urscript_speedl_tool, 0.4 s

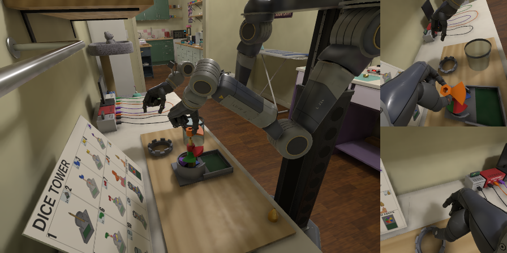R -175 321 791, -17 76 -62, -96 0 27, 35, tips 15 12 124, 15 81 126, 6 43 74, -10 40 66, -21 39 59. L -16 312 585, 14 98 15, 75 0 -66, 12, tips 15 -26 124, 15 -62 126, 6 -46 63, -11 -42 56, -22 -42 51. Base. Camera 502, -2 46 89, 100 4 0

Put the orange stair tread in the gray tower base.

speedl(in_tool([0.002, -0.002, 0.000, 0.00, 0.00, 0.00]), a=5) # right
rq_move(162) # right
set_thumb([0.000, 0.000, 0.000]) # right
set_index([0.000, 0.000, 0.000]) # right
set_middle([0.000, 0.000, 0.000]) # right
set_ring([0.000, 0.000, 0.000]) # right
set_little([0.000, 0.000, 0.000]) # right
speedl(in_tool([0.000, -0.002, 0.009, 0.00, 0.00, -0.02]), a=5) # left
rq_move(255) # left
set_thumb([0.000, 0.000, 0.000]) # left
set_index([0.000, 0.000, 0.000]) # left
set_middle([0.000, 0.000, 0.000]) # left
set_ring([0.000, 0.000, 0.000]) # left
set_little([0.000, 0.000, 0.000]) # left
set_base([0.000, 0.000, 0.000])
